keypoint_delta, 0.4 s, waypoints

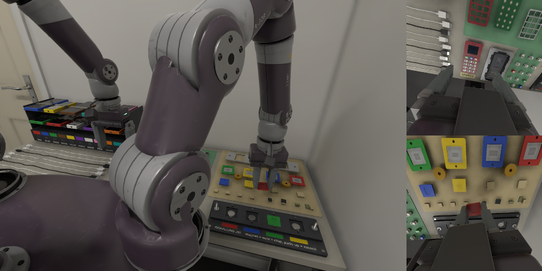R 181 379 456, 1 100 1, 99 -1 -10, 32. L -268 294 531, 0 100 0, 98 0 -22, 94. Base. Camera 438, 0 44 90, 100 -1 0

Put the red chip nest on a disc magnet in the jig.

R418501444504501503493501493 L500499500500501500500501500 B500500500
